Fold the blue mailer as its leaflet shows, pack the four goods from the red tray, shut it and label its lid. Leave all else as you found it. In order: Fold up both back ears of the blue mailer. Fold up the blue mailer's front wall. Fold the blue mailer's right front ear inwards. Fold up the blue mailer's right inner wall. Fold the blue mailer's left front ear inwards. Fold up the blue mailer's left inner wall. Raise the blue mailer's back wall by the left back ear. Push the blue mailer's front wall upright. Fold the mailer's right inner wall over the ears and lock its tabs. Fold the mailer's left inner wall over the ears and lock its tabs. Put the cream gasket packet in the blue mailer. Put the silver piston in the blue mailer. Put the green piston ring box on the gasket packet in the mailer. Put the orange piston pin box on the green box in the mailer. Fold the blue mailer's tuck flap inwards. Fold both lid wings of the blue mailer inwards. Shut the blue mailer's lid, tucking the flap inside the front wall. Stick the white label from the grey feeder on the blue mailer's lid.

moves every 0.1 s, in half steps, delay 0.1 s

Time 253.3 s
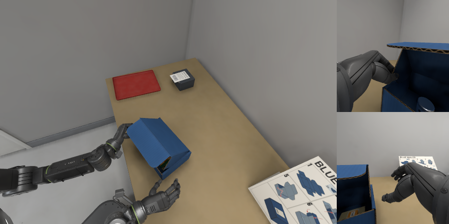C555 R503648278539556573585448494060t513503605i518577606m503575606r490574603l477577591e466655175 L467657337577549542519545413000t514469604i514456605m504462603r490464601l476460592e365656281

R528450513455452468500
R529450515452452467500r500503500
R529448515452452467500i500501500
R529448515453452469500
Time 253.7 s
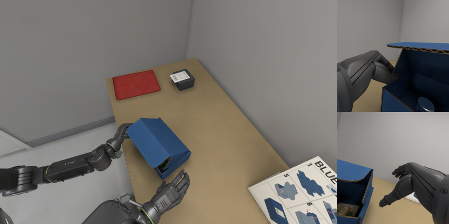C555 R507640281531568566572437531076t513495605i518583605m503584606r490584602l477581589e487647172 L467657337577549542519545413000t513469604i514456605m504462603r490464601l476460592e365656280

R527448516453452469500e628398508
R525450518454456473500
R516458529457468493500
R502466541458484515500
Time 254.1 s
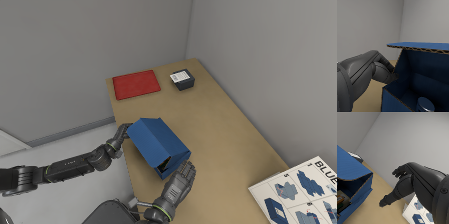C555 R512632283528580554548440564076t513495605i518583605m503584606r490584602l477581589e507632173 L467657338577549542519545413000t513469604i514456605m504462603r490464601l476460592e365656280

R487476547465500532500
R476480550468508537500e538474614
R469484549471510541500e566410603
R472484551470514543500e585346598
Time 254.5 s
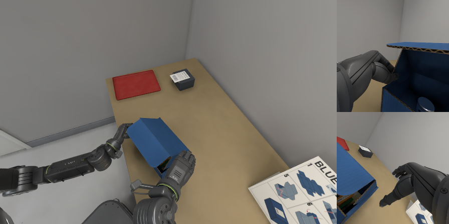C555 R510629290513592537555463574076t513495605i518583605m503584606r490584602l477581589e515627188 L467657338577549542519545413000t513469604i514456605m504462603r490464601l476460592e365656280

R477486554467518548500e575326596
R468494566466522550500e543344611
R445500584466522550500e509384630
R425510600467520548500e482408645
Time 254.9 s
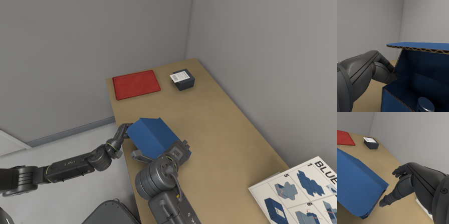C555 R504628300490598519568493573076t513495605i518583605m503584606r490584602l477582589e527603205 L467657337577549542519545413000t513469604i514456605m504461603r490464601l476460592e365656280

R412516608470518545500e463420646
R429512585479514532500e465434610
R457506548
hold
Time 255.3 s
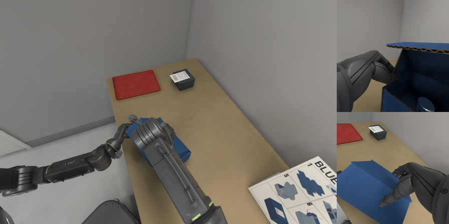C555 R491631316469595505574521564076t513495605i518583605m503584606r490584602l477582589e523589228 L467657338577549541519545413000t513469604i514456605m504462603r490464601l476460592e365656280

R496500501501500502500
R499500498
hold
hold
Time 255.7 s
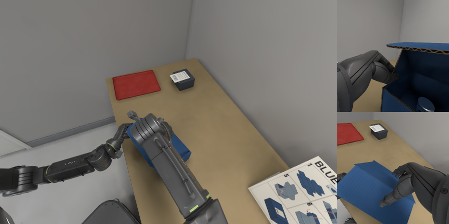C555 R490631317467594505574522564076t513495605i518583605m503584606r490584602l477582589e522587231 L467657338577549542519545413000t513469604i514456605m504462603r490464601l476460592e365656280

R496510499502502499500 Lt496492497i502509496
R494520500e499500502 Lt499499500i501501500m500501500
R491528498501504498500e497500505 Lt500501500i500499500m500499500r500499500l500499500
R491530498503504497500e497496505 Lt500502500i499499500m500498500r500498500l500498500
R491532498503504497500e497498505 Lt499502500i499498500m500497500r500497500l500497500
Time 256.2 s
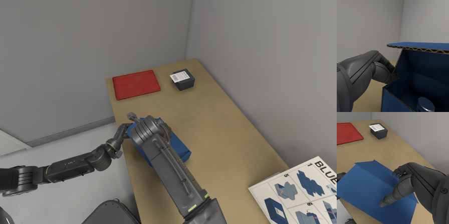C555 R489633317467594506574522563076t513495605i518583605m503584606r490584602l477582589e522587231 L467657338577549542519545413000t514470605i514454606m503461604r490464601l477460592e365656280

R493530498503504497500e497498505 L497500497500502500500t499503500i499498500m500497500r500496500l500497500
R493522498e498494507 L494500491500504500500t499507500i500492499m500489501r499490501l500488501
Re498494507 L486500485500506500500t499512500i500488500m500485502r499483501l499482500
L474498478500508500500t499516500i502483500m500482502r500480501l500479500
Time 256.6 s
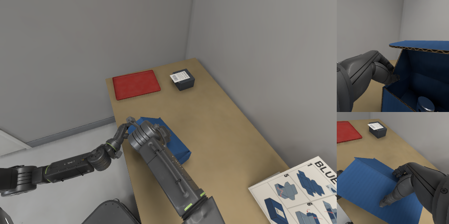C555 R489638317469595508576519562076t513495605i518583605m503584606r490584602l477582589e522586232 L466657337577549541518545412006t513473605i513452606m503457604r489459601l476455592e364655280

Rt500501499 L460492480502508501500t500518500i503482500m500483501r500480500l500481499
Rt500501500i500499500r500501500l499500500 L439484497503512503500t500518500i503484500m500482501r501480500l501483499
Rt500506501i500496501m500499500r499500500l500497501 L429476522502518506500t500511500i502488500m500486500l501489499e411456548
Rt500507502i500495501m500498500 L449472559497530513500t500504500m500489500r500489500e418434600
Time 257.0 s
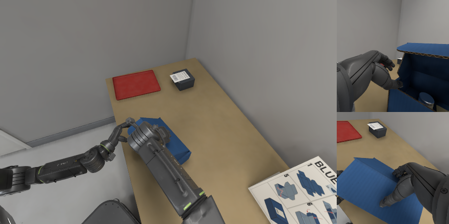C555 R488639317469595509576519562076t513495604i518583605m503584606r490584602l477582589e522586232 L461657335578549538514545412047t513493605i516431606m503435606r489435602l476430592e357655280

Rl500498501 L485476586494538524500l500497499e447412648
R500502500t500504501i500498500 L542488607491546537500i501499500r500497500e506400682
L587498614489550546500l500498499e560388691
Rt500503500m500498500r501499500 L617506618489552552500e605376683
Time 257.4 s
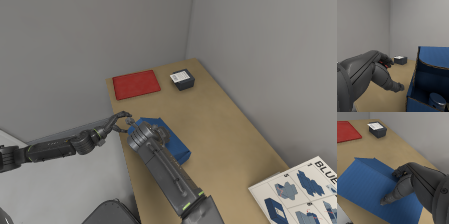C555 R488639317469595508576519562070t513499606i517580606m503584605r489585602l477578591e522585232 L457654346578559521491543410059t513497605i517425606m503425606r489424602l477424591e347643300

L630508617489552554500
Rt500501500 L635510605488548551500l501501501
Rt500499500i500501500 L640512592487540545500
Rm500499500 L639516567486530533500
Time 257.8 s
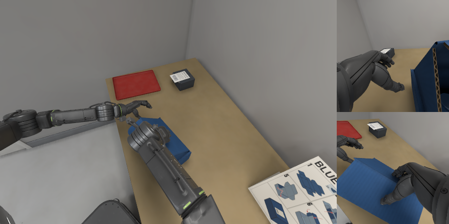C555 R488639317470595508576519562069t513499605i517579606m503583605r490584602l477579590e522585232 L477658363560580495454529416060t513497605i518425606m503425606r489424602l477423591e367624327

Rt500499500i500502500m500501500 L638520547486520524500l500499500
Rt500499500 L622520510491512515500
L602522469
Rt500499499 L577522439501502504500
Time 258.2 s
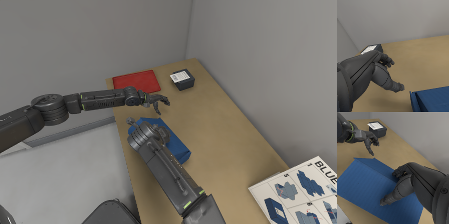C555 R488639317469595508576519562072t513497605i517581606m503584605r490584602l477579590e522585232 L499662372545587479439513422060t513497605i518425606m503425606r489424602l477423591e399611329

Rt500503500i500498500m500499500 L561524426
Rt500506500i500497500m500497500 L543518429
Rt499505501m500498500 L526512440
Rt499503500m500498500l500499500 L506506453
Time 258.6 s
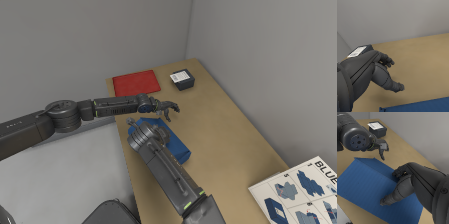C555 R488639317469595508576519562071t513498605i517580606m503584605r490584602l477579590e522585232 L510666363543588479438512422060t513497605i518425606m503425606r489424602l477422591e411612323

Rt499501500i500499500m500498500 L491502467
Rt499500500 L486500479
Rt500499500i500501500 Le489498505
Ri500501500 L494498491
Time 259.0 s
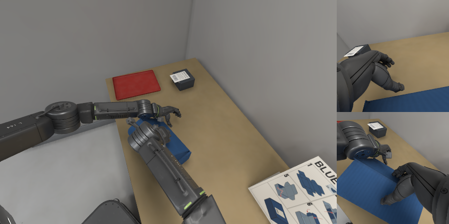C555 R488639317469595508576519562069t513499605i518579606m504583605r490584602l477578590e522585232 L511667357543588479438512422060t513497605i518425606m503425606r489424602l477422591e408613324

hold
Rl500499501
hold
R499500498501500498500
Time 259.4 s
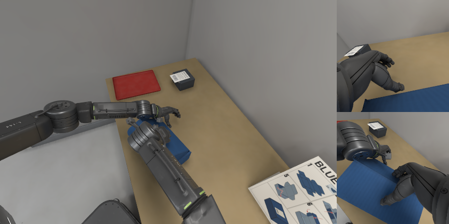C555 R488639317469595508576519562071t513498605i518580606m504582605r490584602l477578590e522585232 L511667356543588479438512422060t513497605i518425606m503425606r489424602l477422591e407613325

R504508499508500490500t500499500e499498502 L497498495
R509516502512500484500e499494502 L496498491
R511524503514500482500e497500505
R509528504514500484500t499499500i500504500m500502501l500507497e497504505
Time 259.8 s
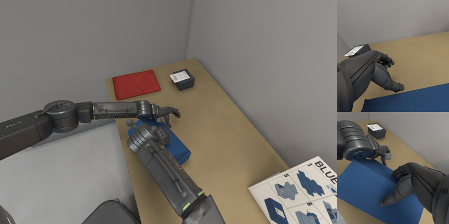C555 R489640317473596511577514562072t513496605i518580606m504582605r490584602l477577591e522585232 L510667356543588479438512422060t513497605i518425606m503425606r489424602l477422591e407613325

R507532504512500484500t499500500m500502500e497514505
R505532503511500487500
R505534503511500487500
R502534501511500487500t498504501
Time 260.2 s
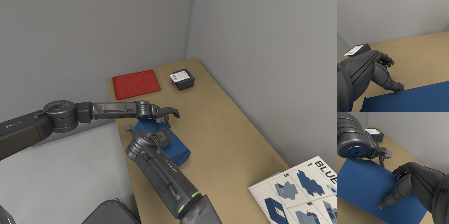C555 R491645318482597518578503563079t514492604i518584606m504584605r490584602l477583588e521586233 L510667355543588479438512422060t513497605i518425606m503425606r489424602l477422591e407614325

R502534501511500487500t498506501
R502534499511500487500t498507501
R499532498512500484500t499508501
R497530495514500482500t499509501
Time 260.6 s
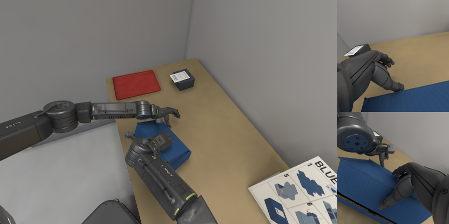C555 R491650319488596524577494563080t513491603i518584606m504584605r490584602l477583588e521590233 L510667355543588479438512422059t513496605i518425606m503425606r489424602l477422591e407614325

R492528492515500479500 Lt500502499
R489526490517500479500t499508502r499500500
R489526488519500478500 Lt500503499
R489524490517500479500e488524509
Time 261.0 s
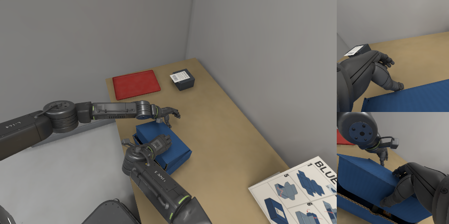C555 R491655318498595531576481562077t513495604i518584606m504584605r490584602l477583588e520595234 L510667355543588479438512422057t513494605i518425606m503425606r489424602l477422591e407614325

R492518492513502486500e490516509 L497498497t500505500
R495508495e493508506
R497504497503502497500m500498501r500498500 Lt500505500
Lt500505499
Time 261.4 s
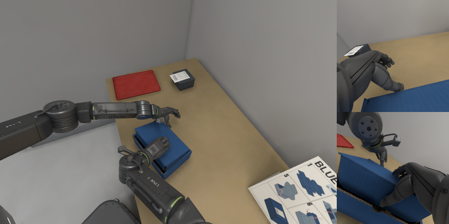C555 R490657317507592539574469560076t512496605i518584606m504585605r489586602l477583588e518598235 L510667355543588479438512422059t513496605i518425606m503425606r489424602l477422591e407613325

Rt500505501
Rt500504501l500501499
R497500497497500503500t500501501i500503500m499501501r500500501l500503499
R492502492494500508500m499501500r500501501
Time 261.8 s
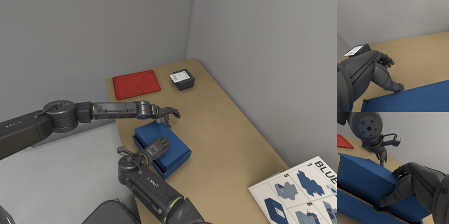C555 R490657317507592539574469560076t512496605i518584606m504585605r489585602l477583588e518598235 L510667355543588479438512422059t512496604i518425606m503425606r489424602l477422591e407613325

R489504488488500516500t501501500m499501500r500501501
R487508489483500521500t501502501r500500501
R492514492478500526500 Lt500504500
R495520495475500531500t501501500 Lt500503500
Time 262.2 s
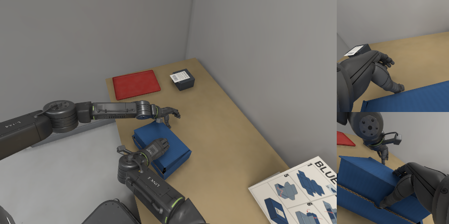C555 R488658316501594534575477562080t512494604i518585605m503589605r490589602l477586587e519597234 L510667355543588479438512422061t513498604i518425606m503425606r489424602l477422591e407613325

R497518497475502531500t501499500m500496501e504488499 Lt500502500
R499518498476502529500t501499500r500497500 Lt501500500
R500512500483500521500t500498499m500495500 Lt500499500
Lt500498500
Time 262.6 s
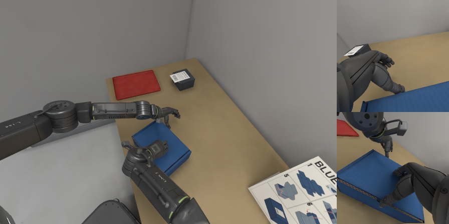C555 R487661315486597521578498563080t513494605i518585606m503589605r490588603l477586587e519596234 L510667355543588479438512422063t512501604i518425606m503425606r489424602l477422591e407613325

Lt500497500
Rm500496501
R498506499t500499500
Rm499496501
hold
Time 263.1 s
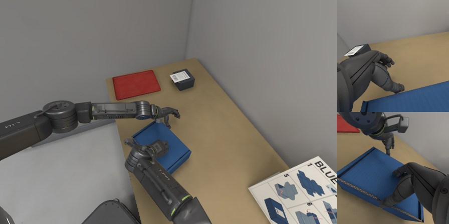C555 R487661315482597517578503563080t513492604i518585606m504587605r490587602l477586587e519595234 L510667355543588479438512422060t513498604i518425606m503425606r489424602l477422591e407613325

hold
R498496499t500506501i500499500m500494501r500496500 L502486508t500495501i500501500m500503500r500503500l500503501
R497480497t500512501i500493500m500489501r500490500l500495502 L505470517t500490501i500507500m500509500r500508500l500509501
R498442499t500514501i500491500m500487501r500487500l500493504 L497428530t500487500i500510499m500512499r500511500l500512501
R498410499t500511500i500493499m500488500r500488500 L486398535i500510500m500512500r500512500l500511500
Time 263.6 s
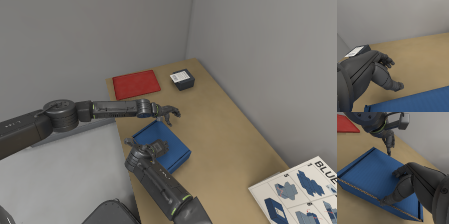C555 R487660315481597517578504563068t513499605i517580607m503580606r490580602l477584588e520595234 L511665357543588479438512422050t513492605i518428606m503430606r489429602l477429592e407612325

R497418497t500510500i500493499m500489500r500488500l500494503e509454496 L482408525t500491500i500510500m500505500r500505500l500503500
Rt500504500i500491500m500495500r500495500l500490502 L487444512t500497500i500505500m500505500r500505500l500504500
Rt500505500i500495500m500495500r500495500 Lt500497500i500505500
R500496500t500503500i500496500m500497500 Lt500498499i500503499
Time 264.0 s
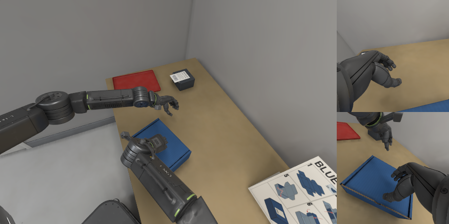C555 R487648315481597517578504563047t513510605i517570606m504569606r490569602l477573592e521588233 L509652361543588479438512422031t513482605i518439605m503439605r489438602l477436592e404606329

Rt500501500i500500499m500499500l500496500 Lt500490498i500507499m500504499
Rt500511498i500493499m500496499 Lt500499500i500501500m500501500
Rt500501500i500499500m500499500 Li500499500m500499500
Rt500512498i500493500m500496499
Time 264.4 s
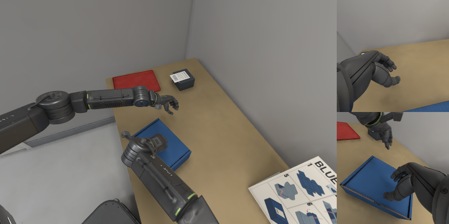C555 R487648315480597517577505563037t513516604i517566605m504566605r490567602l477568592e521588233 L509652362543588479438512422022t513477604i518443605m503442605r489439602l477438592e404606329

Rt500496500i500501500m500501500 Li500498500
hold
hold
Lt500501500 B502502499
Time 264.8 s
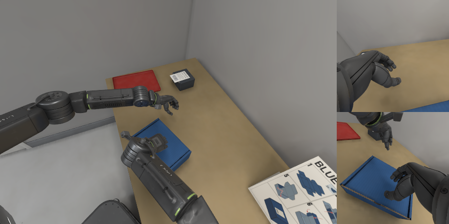C555 R487648315481597517577505563038t513515604i517565605m504565605r490567602l477568592e521588233 L509652362543588479438512422027t513480604i518441605m503440605r489439602l477438592e404606329

B509508495
L497498497 B518516489
B528524483
L498504507 B537531478
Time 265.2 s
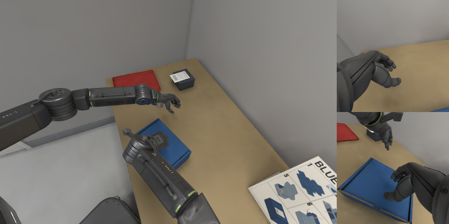C555 R489648319481597518579504561040t513513604i517566605m504566605r490567602l477568592e521588236 L512651364543588479437512424028t513481604i518441605m503440605r489439602l477438592e406606334

B544537474
B549541471
B551543470
B551544470
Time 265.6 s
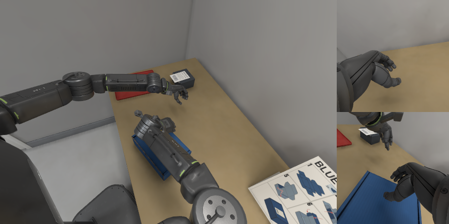C555 R497648337482597519583505555040t513513604i517566605m504566605r490567602l477568592e522588250 L523652381541588475431512429028t513481604i518441605m503440605r489439602l477438592e415606356

B549542471
B546539473
B540533477
B532527481
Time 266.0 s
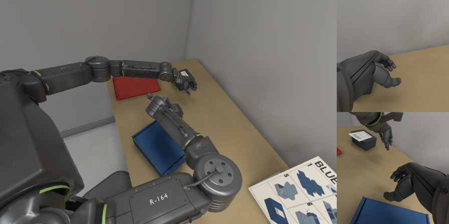C555 R506649356484597520587505548040t513513604i517566605m504566605r490567602l477568592e525588266 L536652397539588472425512435028t513481604i518441605m503440605r489439602l477438592e426606381

B522519487
B512511492
hold
hold
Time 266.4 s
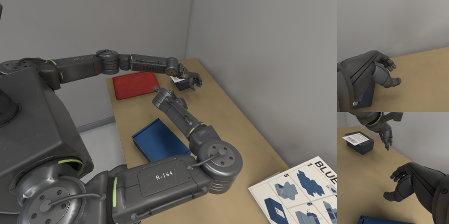C555 R511649363484597520589505545040t513513604i517566605m504566605r490567602l477568592e527588274 L542652403538588470423512437028t513481604i518440605m503440605r489439602l477438592e432606393

hold
hold
hold
hold
